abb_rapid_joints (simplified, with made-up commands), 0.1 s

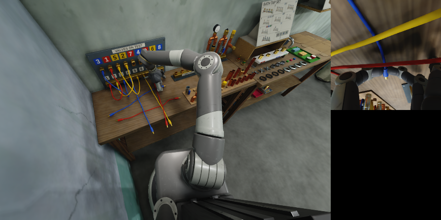R joints 18 63 63 80 -101 101 25, 690 103 14, 3 -30 -95, 100 -7 6, 7, tips 0 -18 156, 30 114 165, 0 13 159, -30 102 174. Torso joints 634. Base. Camera 11 149 691, 56 -6 -83, -11 -99 0
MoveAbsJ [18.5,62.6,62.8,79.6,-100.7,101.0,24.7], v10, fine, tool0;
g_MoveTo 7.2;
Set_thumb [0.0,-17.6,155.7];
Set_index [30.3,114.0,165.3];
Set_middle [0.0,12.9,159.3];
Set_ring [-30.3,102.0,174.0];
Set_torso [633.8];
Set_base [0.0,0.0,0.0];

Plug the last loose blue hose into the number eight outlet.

MoveAbsJ [18.7,61.2,62.9,79.8,-99.7,102.0,23.7], v150, fine, tool0;
g_MoveTo 0.0;
Set_thumb [0.0,-12.6,153.7];
Set_index [30.3,106.0,170.3];
Set_middle [0.0,1.9,153.3];
Set_ring [-30.3,107.0,171.0];
Set_base [0.1,0.0,0.0];
